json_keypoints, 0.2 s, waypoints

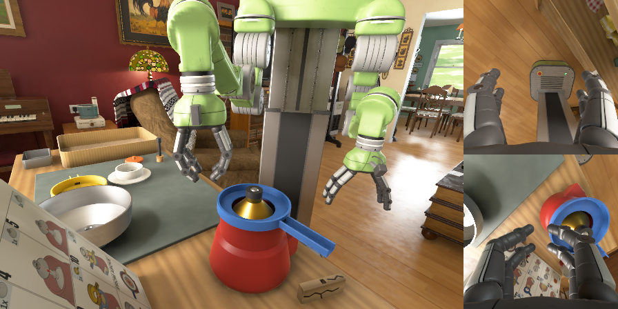R 558 -251 207, -1 7 -100, -10 99 7, 20, tips 19 -18 146, 18 18 146, -18 19 146, -18 -18 146. L 368 123 73, 0 0 -100, 0 -100 0, 126, tips 18 74 147, 18 -74 147, -18 -74 147, -18 74 147. Base. Camera 970 -150 395, -93 -11 -34, -13 99 4
{"right": {"points": [559.8, -259.4, 326.2, 560.3, -270.5, 205.1, 556.4, -230.7, 208.1], "thumb": [18.5, -18.0, 146.4], "index": [18.4, 18.1, 146.2], "middle": [-18.4, 18.6, 146.3], "ring": [-18.4, -17.6, 146.4]}, "left": {"points": [368.4, 123.5, 192.9, 368.2, 50.3, 73.0, 368.2, 196.4, 72.9], "thumb": [18.4, 74.0, 146.6], "index": [18.4, -74.1, 146.5], "middle": [-18.4, -74.1, 146.5], "ring": [-18.4, 74.1, 146.5]}, "base": [0.0, 0.0, 0.000]}

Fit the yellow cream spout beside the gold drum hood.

{"right": {"points": [542.9, -314.3, 325.1, 541.6, -327.0, 204.1, 542.5, -287.1, 206.5], "thumb": [18.5, -18.7, 146.4], "index": [18.4, 17.9, 146.2], "middle": [-18.4, 19.3, 146.4], "ring": [-18.4, -18.6, 146.6]}, "left": {"points": [368.4, 122.8, 193.0, 368.3, 49.8, 73.0, 368.3, 195.9, 73.1]}}
